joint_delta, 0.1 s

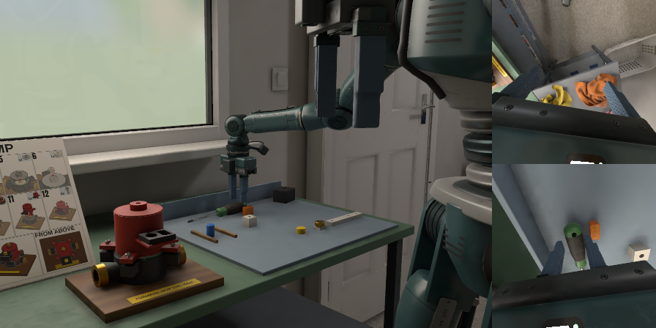R joints 12 50 9 53 45 -82 -67, 351 -641 57, 1 -1 -100, -56 83 -1, 36. L joints 102 72 -90 127 100 -97 56, 345 282 365, 0 0 -100, 0 100 0, 110. Torso joints 493. Base. Camera 492 732 393, -12 -98 -17, -99 12 0

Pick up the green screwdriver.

R504496497490497507501500 B500500500
